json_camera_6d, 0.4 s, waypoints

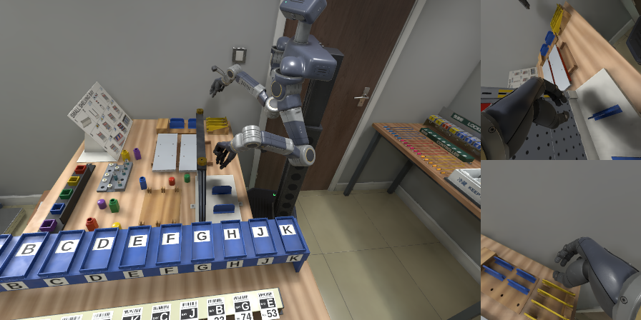R -172 -412 1454, -49 72 49, -23 -65 72, 17, tips 15 31 125, 24 63 126, 6 63 125, -10 40 66, -21 39 59. L -85 18 1017, -49 79 38, 33 57 -75, 18, tips 15 -30 124, 24 -63 126, 6 -63 125, -9 -40 65, -21 -39 60. Base. Camera 1610, 10 -79 -61
{"right": {"position": [-0.172, -0.412, 1.454], "rotation": [-0.842, -0.240, -0.483, -0.231, -0.649, 0.725], "gripper": 0.017, "thumb": [0.015, 0.031, 0.125], "index": [0.024, 0.063, 0.126], "middle": [0.006, 0.063, 0.125], "ring": [-0.010, 0.040, 0.066], "little": [-0.021, 0.039, 0.059]}, "left": {"position": [-0.085, 0.018, 1.017], "rotation": [0.810, 0.242, 0.534, 0.327, 0.569, -0.755], "gripper": 0.018, "thumb": [0.015, -0.030, 0.124], "index": [0.024, -0.063, 0.126], "middle": [0.006, -0.063, 0.125], "ring": [-0.009, -0.040, 0.065], "little": [-0.021, -0.039, 0.060]}, "base": [0.000, 0.000, 0.000]}

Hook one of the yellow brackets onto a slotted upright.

{"right": {"position": [-0.175, -0.303, 1.555], "rotation": [-0.860, -0.305, -0.409, -0.146, -0.621, 0.770], "gripper": 0.017, "thumb": [0.015, 0.031, 0.125], "index": [0.024, 0.063, 0.126], "middle": [0.006, 0.063, 0.125], "ring": [-0.010, 0.040, 0.066], "little": [-0.021, 0.039, 0.060]}, "left": {"position": [-0.085, 0.018, 1.016], "rotation": [0.800, 0.250, 0.545, 0.336, 0.565, -0.753], "gripper": 0.018, "thumb": [0.015, -0.030, 0.124], "index": [0.024, -0.063, 0.126], "middle": [0.006, -0.063, 0.125], "ring": [-0.009, -0.040, 0.065], "little": [-0.021, -0.038, 0.060]}, "base": [0.000, 0.000, 0.000]}
